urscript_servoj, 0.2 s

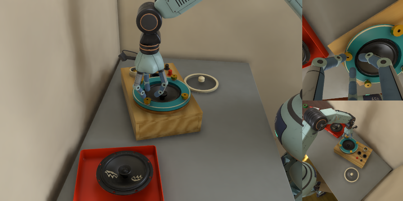R joints -15 36 84 -1 55 137, 551 147 158, 0 0 -100, -52 -85 0, 34, tips 0 -25 146, 22 12 146, -22 13 147. Torso joints 318. Base. Camera 318 918 688, 23 -78 -58, -96 -28 1
servoj([-0.2594, 0.6351, 1.4709, -0.0186, 0.9631, 2.3870])
rq_move(194)
set_thumb([0.000, -0.025, 0.146])
set_index([0.022, 0.012, 0.146])
set_middle([-0.022, 0.013, 0.147])
set_torso([0.318])
set_base([0.000, 0.000, 0.0000])

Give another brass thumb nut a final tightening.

servoj([-0.2279, 0.6017, 1.5094, -0.0175, 0.9597, 1.8694])
rq_move(193)
set_middle([-0.022, 0.014, 0.147])
